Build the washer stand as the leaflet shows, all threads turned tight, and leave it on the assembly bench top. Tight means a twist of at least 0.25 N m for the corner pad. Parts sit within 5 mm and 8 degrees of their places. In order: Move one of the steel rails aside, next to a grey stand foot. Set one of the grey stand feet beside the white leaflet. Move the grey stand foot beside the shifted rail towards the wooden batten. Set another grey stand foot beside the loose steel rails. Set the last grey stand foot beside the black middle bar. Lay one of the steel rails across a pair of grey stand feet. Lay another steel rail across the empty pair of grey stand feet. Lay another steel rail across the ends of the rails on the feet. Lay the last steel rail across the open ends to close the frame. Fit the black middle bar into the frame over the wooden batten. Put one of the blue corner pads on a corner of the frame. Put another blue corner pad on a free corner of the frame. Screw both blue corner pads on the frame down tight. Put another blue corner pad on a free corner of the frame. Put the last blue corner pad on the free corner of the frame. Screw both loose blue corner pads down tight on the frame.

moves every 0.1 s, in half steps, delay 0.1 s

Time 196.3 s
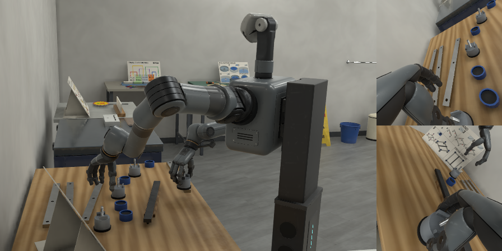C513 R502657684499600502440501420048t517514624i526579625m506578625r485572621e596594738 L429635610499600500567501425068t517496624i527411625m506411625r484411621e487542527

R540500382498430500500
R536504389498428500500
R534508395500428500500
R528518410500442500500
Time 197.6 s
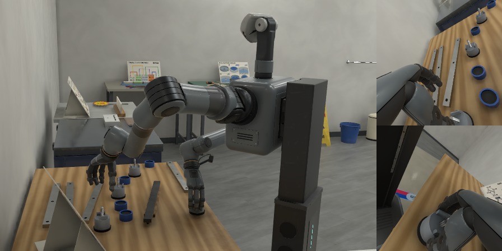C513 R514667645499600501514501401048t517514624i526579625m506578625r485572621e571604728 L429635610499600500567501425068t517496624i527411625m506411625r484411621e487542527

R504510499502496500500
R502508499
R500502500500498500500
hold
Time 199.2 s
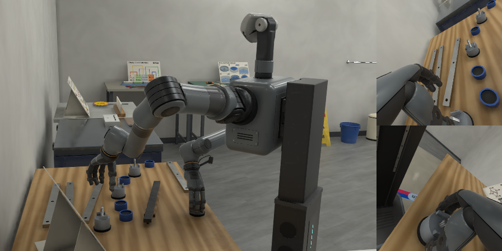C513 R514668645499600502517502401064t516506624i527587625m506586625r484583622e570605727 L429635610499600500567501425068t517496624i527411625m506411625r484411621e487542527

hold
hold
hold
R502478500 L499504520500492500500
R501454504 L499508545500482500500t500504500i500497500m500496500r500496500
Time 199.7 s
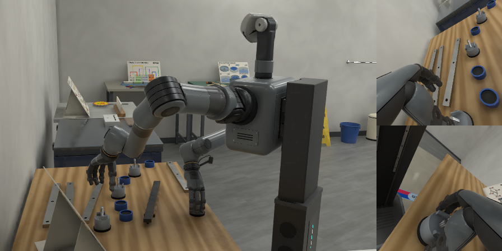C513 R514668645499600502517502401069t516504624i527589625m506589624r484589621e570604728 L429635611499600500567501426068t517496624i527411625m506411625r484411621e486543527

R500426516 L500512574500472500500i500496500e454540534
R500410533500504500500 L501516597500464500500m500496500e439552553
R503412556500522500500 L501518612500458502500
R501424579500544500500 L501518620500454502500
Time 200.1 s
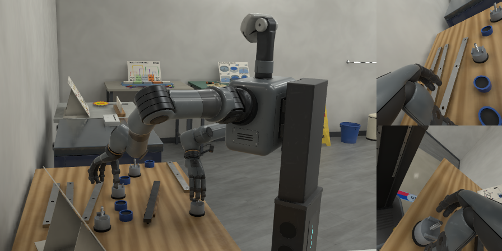C513 R514654648498600502516502401069t516504624i527589625m506589624r484589621e571599732 L429638624499600500580500440075t517499624i528408625m506408625r483407621e478550534

R502446601499560498500 L500518624500454502500
R502468616499568498500 L500518624500454500500e448570627
R503484622498568500500 L503520622500452500500e461564639
R502492624500566500500 L501522620500450502500e477560649
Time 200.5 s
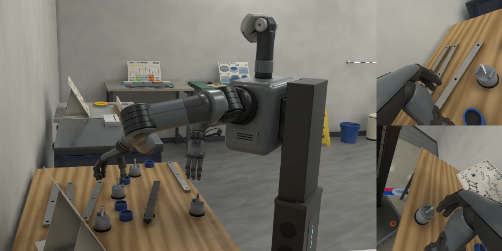C513 R515641668499600502476501403069t516504624i527589625m506589624r484589621e591588742 L429642650500600500595500470076t517500624i528407625m506407625r483407621e465567557

R502494626500566498500 L501524614500450502500e494554649
R500494626500566498500 L500524601500456502500e509542636
R500496626500566500500 L502524575500472500500
R500494624502564500500 L501522548
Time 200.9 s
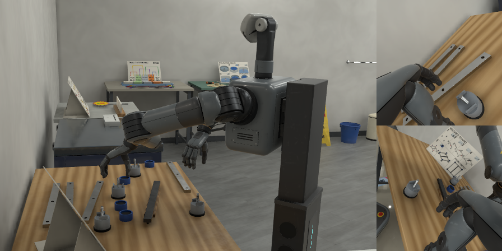C513 R515639695500600501433501426069t516504624i527589625m506589624r484589621e612572744 L429647674499600500600501506076t517500624i528407625m506407625r483407621e463578587

R501494622502564500500 L500514518
R501494622502564500500 L499504504
R500494624500564500500
R500494624500564500500
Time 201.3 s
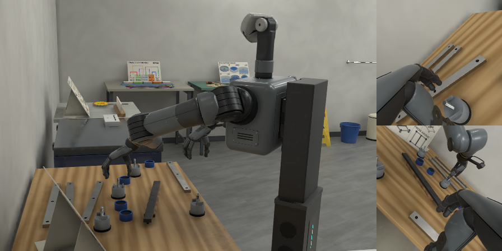C513 R516638722500600502406500466069t516504624i527589625m506589624r484589621e621559742 L429650681500600500599501510076t517500624i528407625m506407625r483407621e465580595

R502494618500560500500
R503496606502554500500
R500496582502544499500
R499498555500530498500
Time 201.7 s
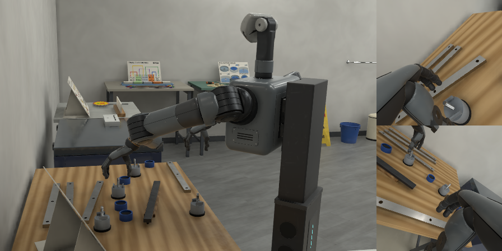C513 R516636749500600501401500513069t516504624i527589625m506589624r484589621e624556740 L429650681499600500600501510076t517500624i528407625m506407625r483407621e465580595

R499498529502516500500
hold
hold
hold
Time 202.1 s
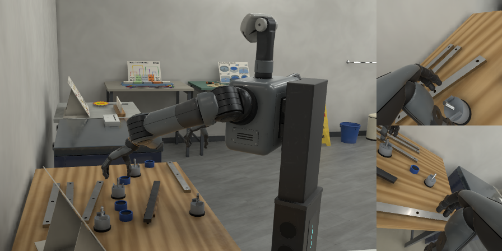C513 R516636755500600502403499524069t516504624i527589625m506589624r484589621e625558740 L429650681499600500600501510076t517500624i528407625m506407625r483407621e465580595

hold
L500522500
L500542500
L500556500
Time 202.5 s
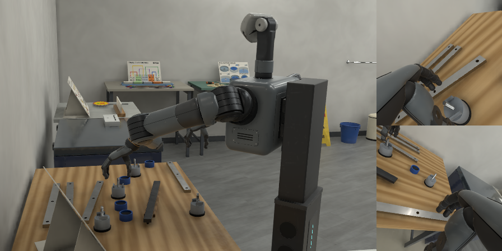C513 R516636755500600502403499524069t516504624i527589625m506589624r484589621e625558740 L429652681499600500600501510076t517500624i528407625m506407625r483407621e465581595

R500500500 L500556500t500499500i500502500m500502500r500502500
L502556500t500497500i500504500m500505500r500505500e513520514
L500546500e511514513
L500526500t500497500i500504500m500505500r500505500
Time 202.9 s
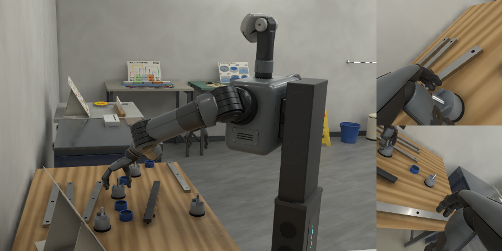C513 R516636755500600502403499524069t516504624i527589625m506589624r484589621e625558740 L429665681500600499600501510071t517498624i528410625m506410625r484410621e469587599

Lt500497500i500504500m500504500
Lt500497500i500504500
L500500498t500494500i500505500m500504500r500504500
Lt500490500i499509500m500509500r501509500
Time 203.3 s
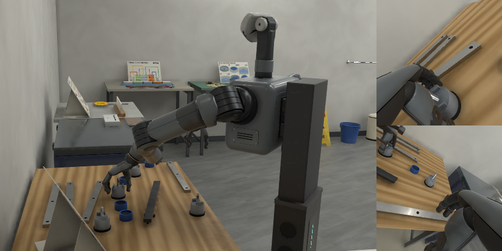C513 R516636755500600502403499524069t516504624i527589625m506589624r484589621e625558740 L429667681499600500600501510064t517495624i527414625m506414625r484414621e469587599

Lt500490500i499510500m500505500r501510500
Lt500491500i500505500m500505500r500505500
Lt500501500i500501500m500501500r500505500
Lt501490499i500507499m500504499
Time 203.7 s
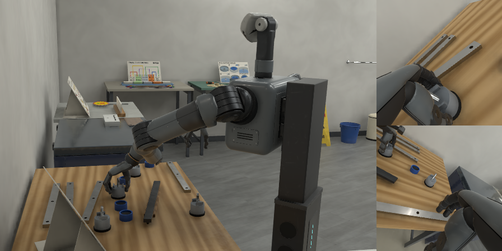C513 R516636755500600502403499524069t516504624i527589625m506589624r484589621e625558740 L429667681499600500600501510050t517487624i526421625m506420625r485423621e469587599

Lt502477496i499514498m500507498
Lt503468492i499519496m500510497
Lt502470493i499518497m500509498
Li498520496m500511498r500504500
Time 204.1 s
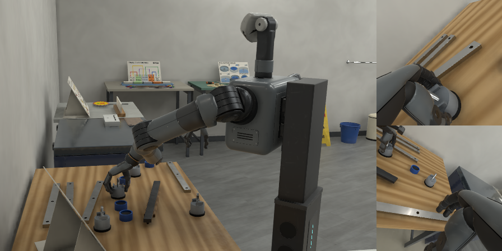C513 R516636755500600502403499524069t516504624i527589625m506589624r484589621e625558740 L429667681499600500600501510047t516485623i526421625m506421624r485426621e469587599

Lt503475495i499518497
Lt503478496i499516497m500510498
Lt503481497i499514498m500509499
L500496500t503485498i499511499m500507499
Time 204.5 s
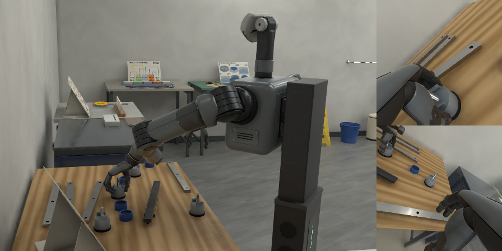C513 R516636755500600502403499524069t516504624i527589625m506589624r484589621e625558740 L429667681499600500600501510047t516485624i526422625m506422625r485429621e469587599

L500480500t503486498i499510499m500506499
L500458500t502487499
L500428500
L502406500e477458484
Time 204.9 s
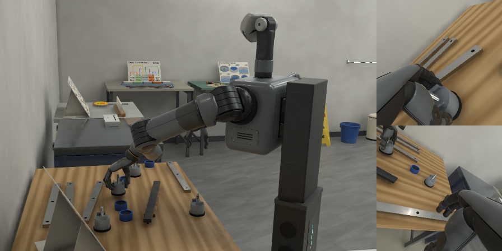C513 R516636755500600502403499524069t516504624i527589625m506589624r484589621e625558740 L429662681499600500600501510048t517486624i526422625m506422625r485430621e468586598

L500396500t501485498e477452484
L500402500e483458487
L500424500e488468491
L500448500e493480496
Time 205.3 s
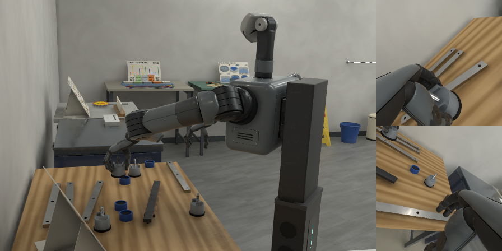C513 R516636755500600502403499524069t516504624i527589625m506589624r484589621e625558740 L429641681499600500600501510048t517487624i526422625m506422625r485430621e464577594

L500472500e496488499
hold
hold
hold
B501500500
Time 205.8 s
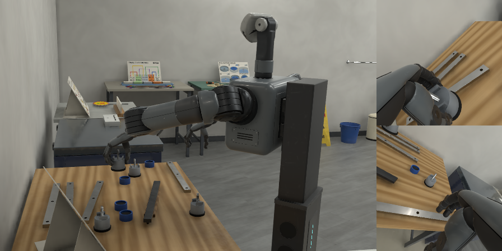C513 R516636755500600502403499524069t516504624i527589625m506589624r484589621e625558740 L429636681499600500600501510048t517487624i526422625m506422625r485430621e463574593

B509500500
B524500500
B539500500
B548500500
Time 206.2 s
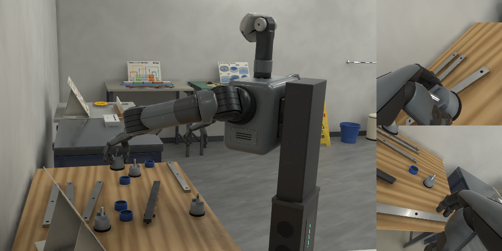C513 R512635757499600503403499524069t516504624i527589625m506589624r484589621e617558745 L425635683499600500600501510048t517487624i526422625m506422625r485430621e455574598

B548500500
B541500500
B528500500
hold
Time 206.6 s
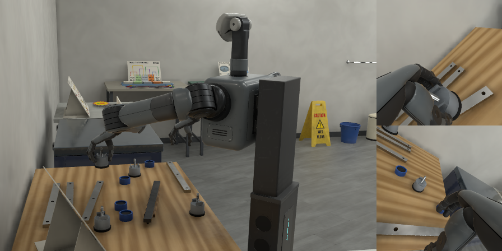C513 R494637768500600502403500524069t516504624i527589625m506589624r484589621e604558752 L408637694500600499600500510048t517487624i526422625m506422625r485430621e442574606

hold
hold
hold
hold
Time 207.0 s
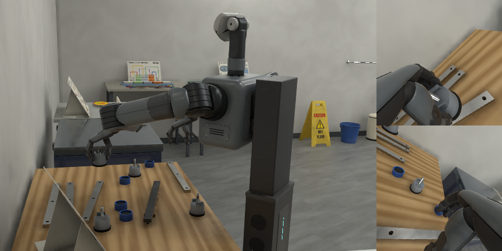C513 R494635768500600502403499524069t516504624i527589625m506589624r484589621e602558754 L408635694499600500600501510048t517487624i526422625m506422625r485430621e440574607

hold
hold
hold
R505496497500500500500
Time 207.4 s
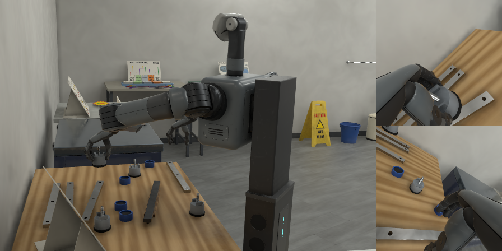C513 R493636769500600502403500524069t516504624i527589625m506589624r484589621e602558754 L406637695500600500600500510048t517487624i526422625m506422625r485430621e440574607

Lt502484498
L496502501500502500500
L492508500500514500500
L486514497500528500500
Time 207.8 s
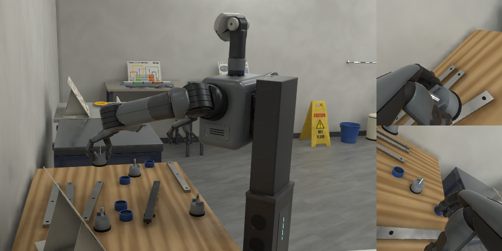C513 R494636769500600502403500524069t516504624i527589625m506589624r484589621e602557754 L407636695499600500600501509048t517487624i526422625m506422625r485430621e440574607

L481522493500546500500
L475530494500560500500
L470536495502568500500e495490455
L470538497502572500500
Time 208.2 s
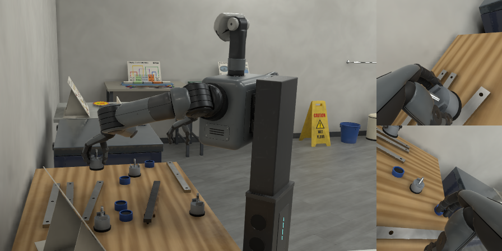C513 R494636768500600502403500524069t516504624i527589625m506589624r484589621e602557754 L402642694499600499596500472048t517487624i526422625m506422625r485430621e439573598

L472534495500574500500
L477534494500576498500
L477532494502576499500
L476534496502568500500
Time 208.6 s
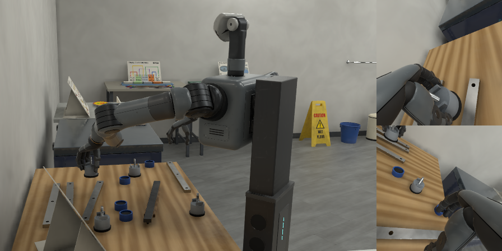C513 R493636769500600502403500524069t516504624i527589625m506589624r484589621e602557754 L397649693500600499572499431048t517487624i526422625m506422625r485430621e439572594

L470546497502546500500e497488536
L469558499502524500500e504508542
L478556499e508522533
L490544498e506524524
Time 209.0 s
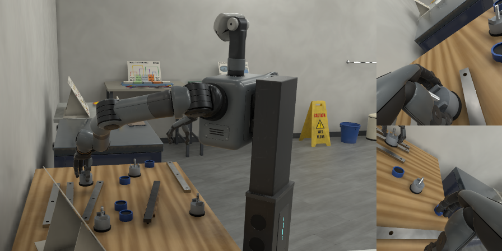C513 R493636768500600502403500524069t516504624i527589625m506589624r484589621e602557754 L391659692499600500543500410048t517487624i526422625m506422625r485430621e438570600

L497522497
L499504498
hold
hold
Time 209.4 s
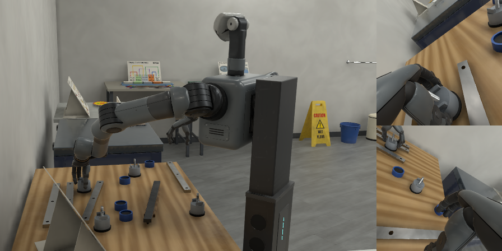C513 R493636768500600502403500524069t516504624i527589625m506589624r484589621e602558754 L389666692499600500542500409048t517487624i526422625m506422625r485430621e439574603

L500500502500502500500
L497504503500504502500
L497508503
L500506502
